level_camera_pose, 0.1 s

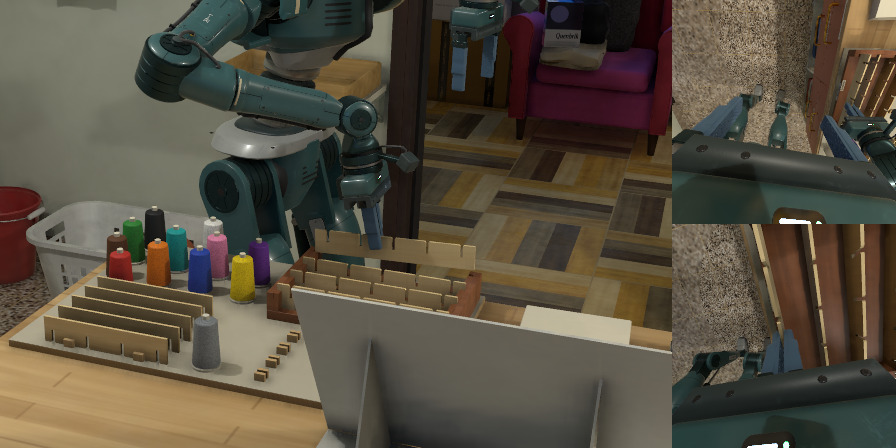R 87 679 1689, 21 98 -7, -32 0 -95, 3. L 250 448 1880, 0 100 0, -51 0 -86, 110. Base. Camera 772, 1 36 93, 100 -3 0
R522670672521598493468500405003 L562612720500600500449500414110 B500500500

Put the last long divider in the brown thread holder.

R521671672521598493469500405000
